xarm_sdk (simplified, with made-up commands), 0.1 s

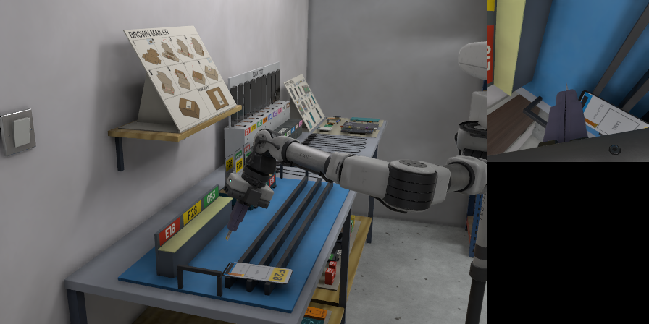R 850 -28 123, 42 7 -91, -88 -21 -42, 0. Camera 894 1137 632, -6 -96 -28, -100 6 -1
arm.set_servo_cartesian([849.8, -27.9, 123.2, -155.0, -1.6, -77.6])
arm.set_gripper_position(0)

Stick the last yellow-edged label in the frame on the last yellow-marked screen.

arm.set_servo_cartesian([832.5, 7.9, 118.6, -160.4, -1.1, -59.0])
arm.set_gripper_position(4)
